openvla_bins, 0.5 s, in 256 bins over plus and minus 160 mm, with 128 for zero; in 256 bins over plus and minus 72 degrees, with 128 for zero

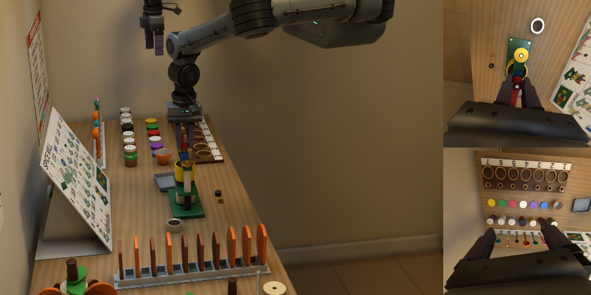R -240 -353 2123, -1 92 40, 41 37 -83, 94. L -106 -11 1699, -2 92 40, -98 6 -17, 23. Base. Camera 868, 1 -92 -40

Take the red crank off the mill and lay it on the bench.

128 128 128 128 128 128 255 145 87 116 128 128 128 0 128 128 128
